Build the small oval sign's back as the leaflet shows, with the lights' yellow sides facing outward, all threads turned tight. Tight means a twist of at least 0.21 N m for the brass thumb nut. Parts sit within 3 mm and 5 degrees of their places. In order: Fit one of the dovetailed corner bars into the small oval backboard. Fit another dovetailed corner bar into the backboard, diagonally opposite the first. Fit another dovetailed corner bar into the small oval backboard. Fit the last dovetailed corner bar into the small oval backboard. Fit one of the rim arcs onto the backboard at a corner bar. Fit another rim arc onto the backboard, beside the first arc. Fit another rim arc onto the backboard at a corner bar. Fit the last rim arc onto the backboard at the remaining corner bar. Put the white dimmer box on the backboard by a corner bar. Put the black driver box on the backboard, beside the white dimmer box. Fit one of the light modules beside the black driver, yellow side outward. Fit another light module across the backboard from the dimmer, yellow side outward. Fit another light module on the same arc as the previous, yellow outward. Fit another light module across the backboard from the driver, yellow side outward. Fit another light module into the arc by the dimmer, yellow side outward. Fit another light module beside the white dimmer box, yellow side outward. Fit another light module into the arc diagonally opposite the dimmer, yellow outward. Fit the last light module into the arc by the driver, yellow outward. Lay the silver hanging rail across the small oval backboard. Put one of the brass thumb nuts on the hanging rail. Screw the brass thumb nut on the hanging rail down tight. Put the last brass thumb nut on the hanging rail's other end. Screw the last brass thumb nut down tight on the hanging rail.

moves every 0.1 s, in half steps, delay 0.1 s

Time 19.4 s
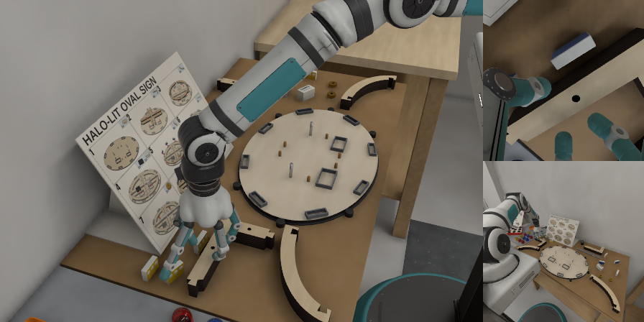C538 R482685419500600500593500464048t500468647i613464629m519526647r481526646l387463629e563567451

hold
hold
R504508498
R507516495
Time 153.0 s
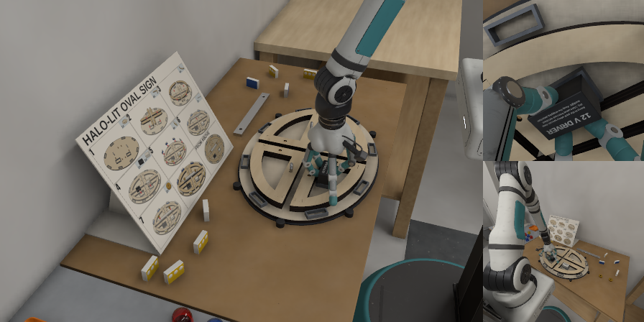C538 R552689484506599513406501535035t500478646i615462627m516523647r484523647l390464630e597538487

hold
Rt500503502m501498500r501498499
R497506503t500505502m501498499r502498498
Rt500507501m501497499r503497498
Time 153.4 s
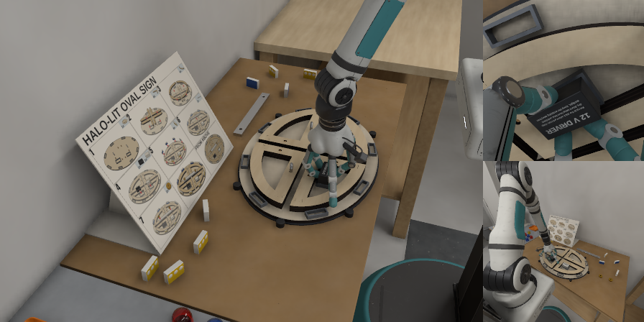C538 R552689484506599513406501535036t500476648i615462627m515522647r484522647l390464630e596539487

Rt500511498m502496499r503496498
Rt500488499m505503500r498503499
R497506503t500491497m507506500r495505499
Rt500491497m507506500r494506499
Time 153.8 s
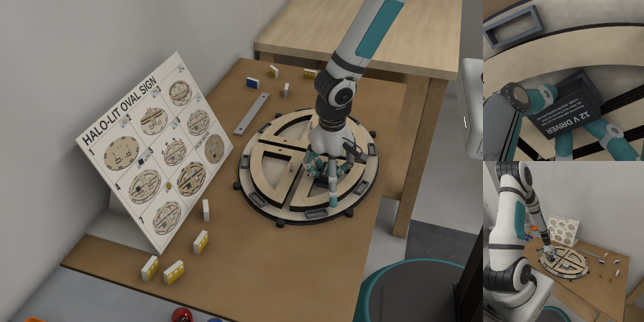C538 R552689484506599513406501535039t500473649i615462627m516523646r483524646l390464630e596539487

Rt500492499m509509502r496504501
Rt500496501m509511504r500500501
R497504503t500499501m506509504r502498501
Rm503507503
